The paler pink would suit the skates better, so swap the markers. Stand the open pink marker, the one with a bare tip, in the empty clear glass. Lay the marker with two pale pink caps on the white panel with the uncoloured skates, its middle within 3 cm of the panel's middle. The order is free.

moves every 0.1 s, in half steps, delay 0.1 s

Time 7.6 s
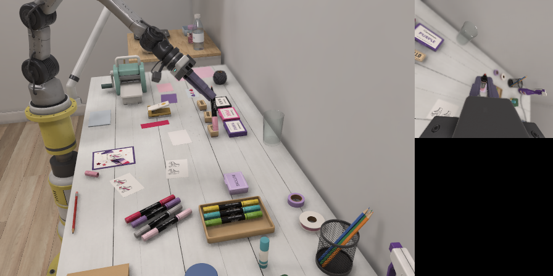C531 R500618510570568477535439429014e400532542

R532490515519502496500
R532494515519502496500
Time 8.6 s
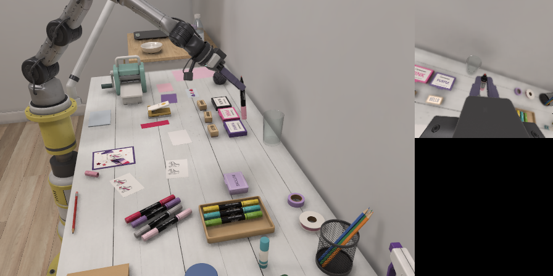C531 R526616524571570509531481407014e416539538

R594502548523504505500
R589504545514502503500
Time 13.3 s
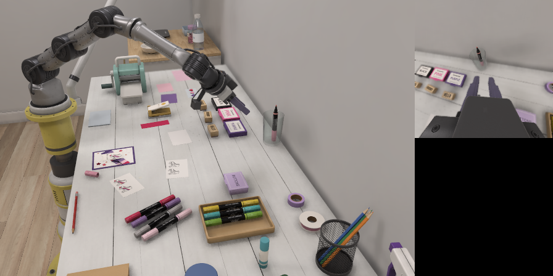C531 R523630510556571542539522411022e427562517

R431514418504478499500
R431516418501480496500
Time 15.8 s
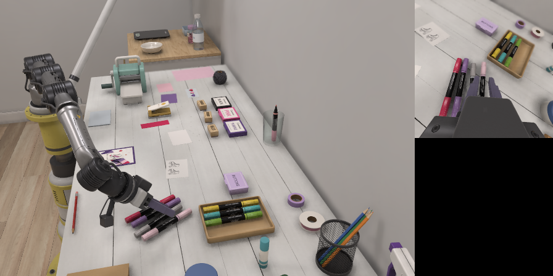C531 R469664437555576536564490424022e401599476

R509532504502500500500
R507524504
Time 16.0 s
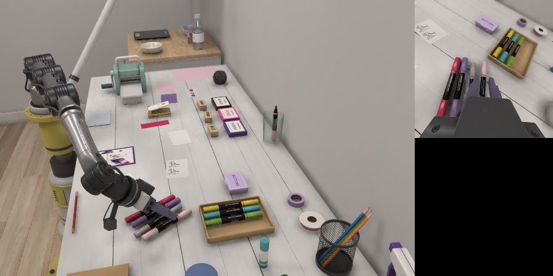C531 R471668438555576536564490424022e401601476

R505518503
R505518505
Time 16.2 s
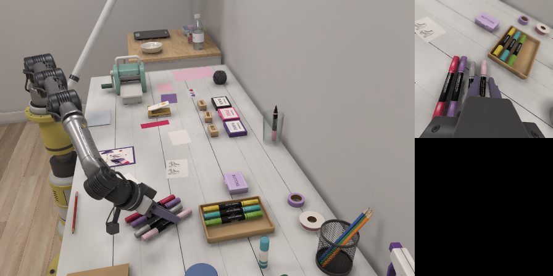C531 R471670438555575537564491424021e402605476

R503516505
R502502498498500500478
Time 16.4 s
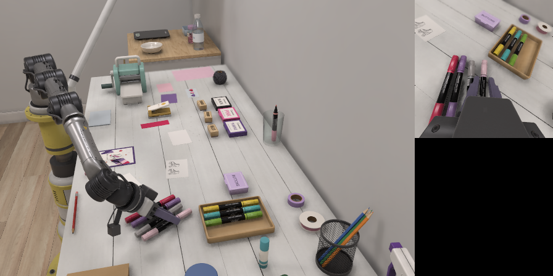C531 R472672438554575537564491424022e402607476

R500500500
R498500502500500500500
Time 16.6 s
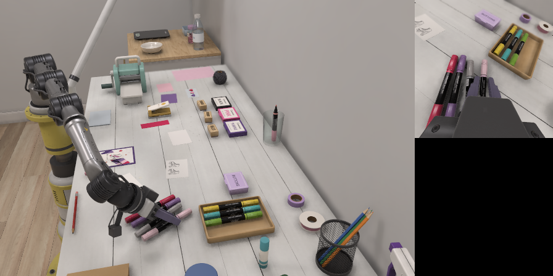C531 R472673438554575537564490424015e402607476

hold
R498500502
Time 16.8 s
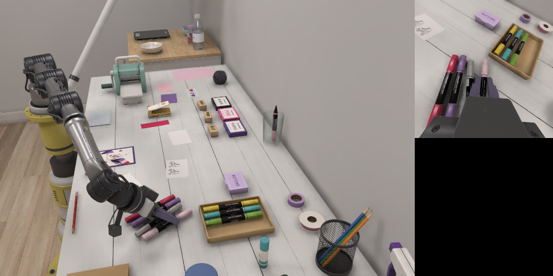C531 R472673438554576537564490424014e402606476

hold
R500500500
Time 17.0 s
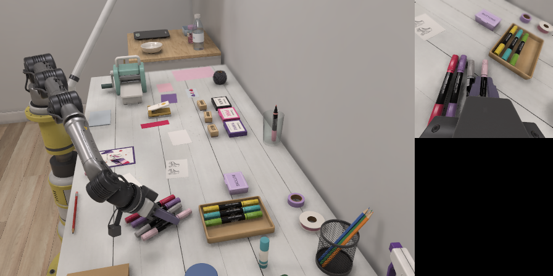C531 R472673438554575537564490424014e402606476

hold
hold
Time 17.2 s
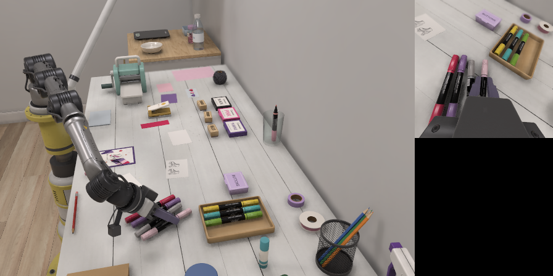C531 R472673438554575537564490424014e402606476

R499486504
R498468508
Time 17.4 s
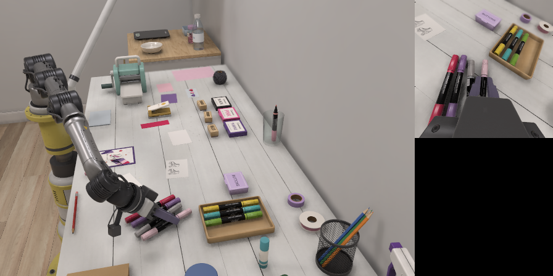C531 R472673438554576537564490424014e402606476

R500450520
R498442540502498498500
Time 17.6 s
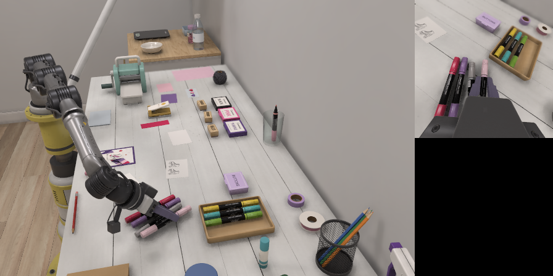C531 R472671439555575537564490424014e402600476

R499440565507496495500
R501446584512494492500
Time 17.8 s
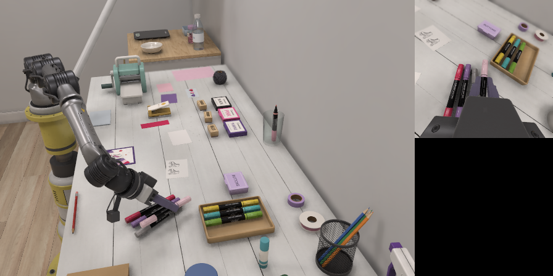C531 R472665442555575537564490424014e402589478

R502458597512492492500
R501472602511492494500
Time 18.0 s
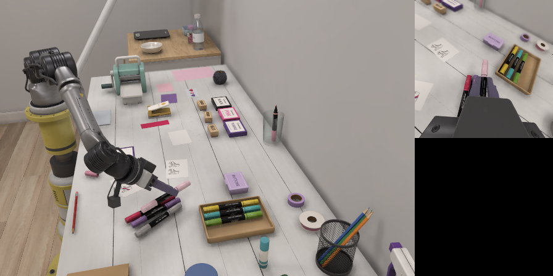C531 R471658450556573540565491425014e402579482

R502486605511492498500
R504496605505490503500e519446537
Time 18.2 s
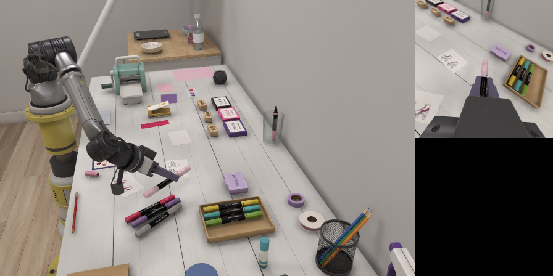C531 R471654461557569545567493426014e402571486

R504510605500490508500
R503522603498492512500
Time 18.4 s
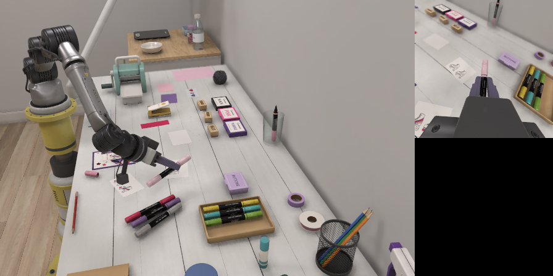C531 R472653475555568549570495429014e404564490

R504534597495492513500
R502546586495494513500
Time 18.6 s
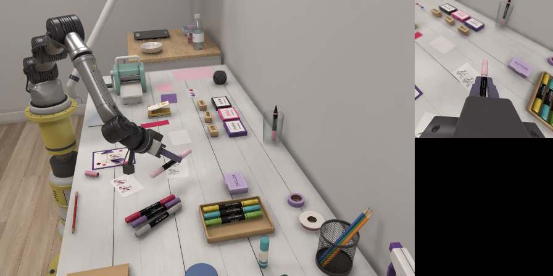C531 R472655487550571550572497431014e407560495

R501552566496496509500
R501552543
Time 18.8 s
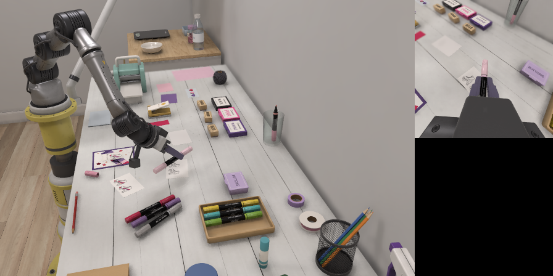C531 R472659494546573550574499433014e410559500

R501544525500500502500
R499532512
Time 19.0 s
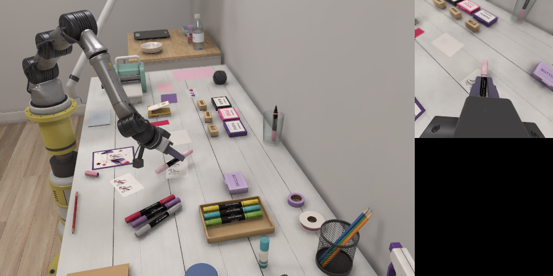C531 R473666501544575549575500433014e413561501

R501522504
R502516500
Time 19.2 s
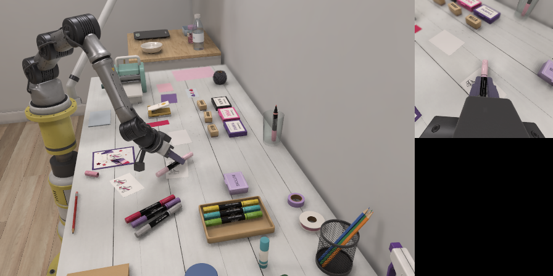C531 R472670503543576549574500433014e414563501

R500510500
hold
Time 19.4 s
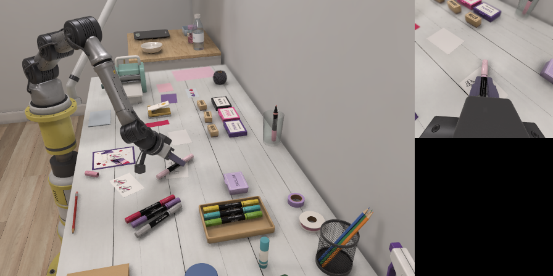C531 R473671503543576549574500433014e415564501

hold
hold
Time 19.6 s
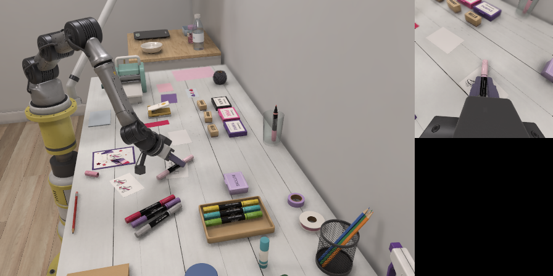C531 R473672503543576549574500433014e415565501

R500500500500500500519
hold
hold
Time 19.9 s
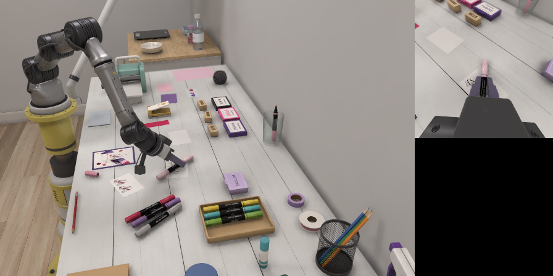C531 R473672503543576549574500433019e415565501

hold
R498494498
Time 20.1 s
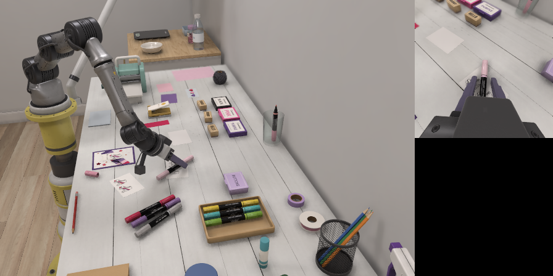C531 R473672503544576549574500433033e415565501

R497482495
R493468492
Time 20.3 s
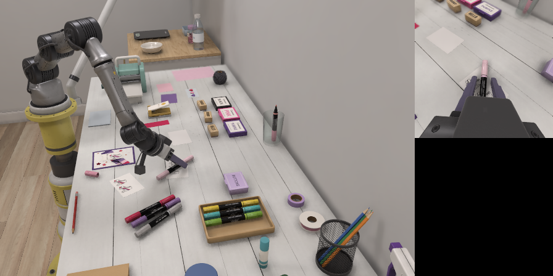C531 R473672503543576549574500433033e415564501

R490454490
R487440485500498500540
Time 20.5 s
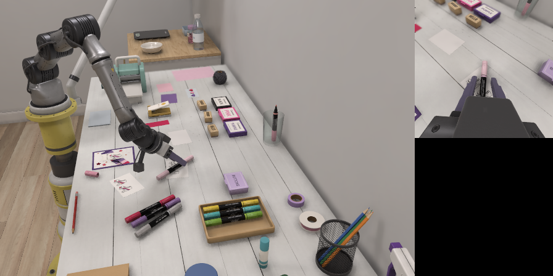C531 R472670502543576549574500433033e414562501

R484430480500498500540
R480426479500500500540
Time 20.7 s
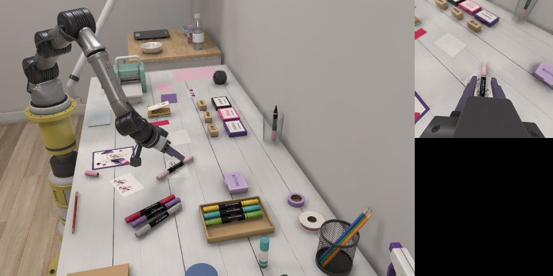C531 R470662501543576549575500433033e411557502

R478424477500500500532
R479430475
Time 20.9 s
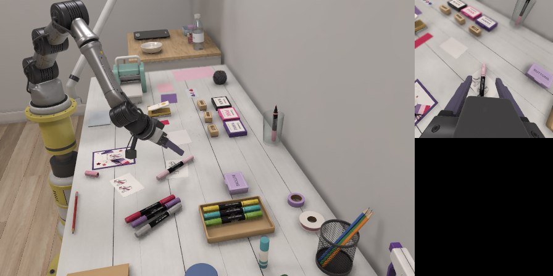C531 R469656499543576549575500434055e407552503

R480440477
R483452482
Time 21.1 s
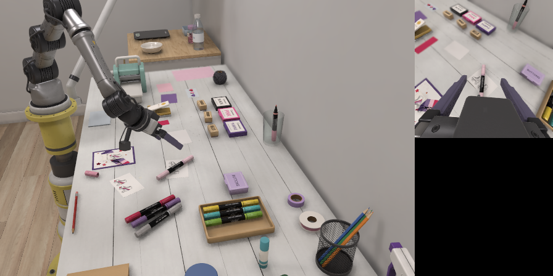C531 R466646496543576549575500434080e403548504

R488466487
R493480492
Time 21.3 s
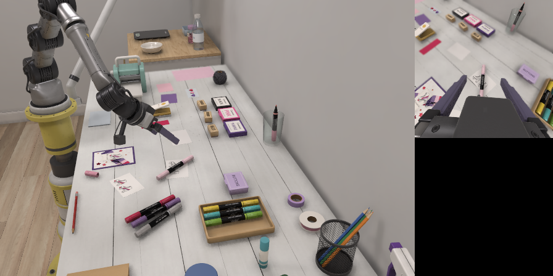C531 R464641494543576549575500434080e400545504

hold
hold
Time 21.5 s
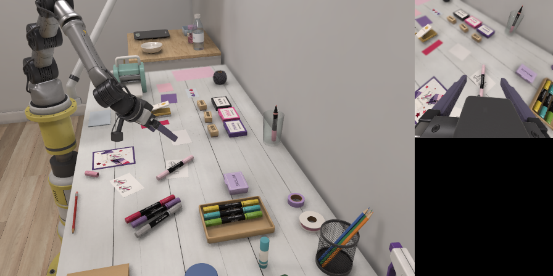C531 R463638492543576549575500434080e399544505

hold
hold
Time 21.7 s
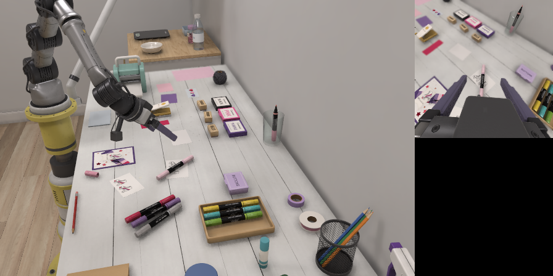C531 R463638492543576549575500434080e399544505

hold
hold
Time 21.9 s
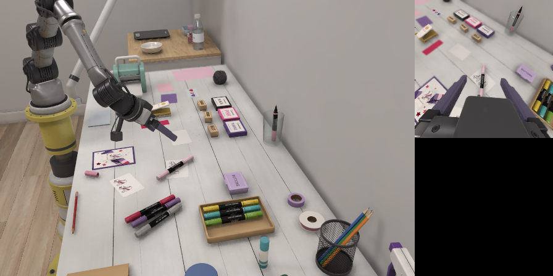C531 R463638492543576549575500434080e399544505

hold
hold
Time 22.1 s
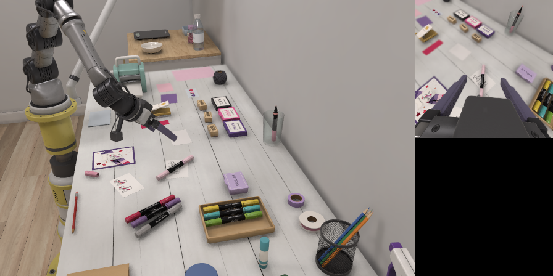C531 R463638492543576549575500434080e399544505

hold
hold
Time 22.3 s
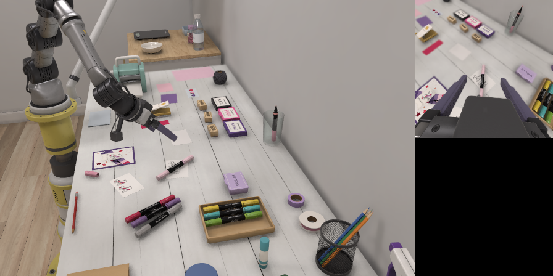C531 R463638492543576549575500434080e399544505

done
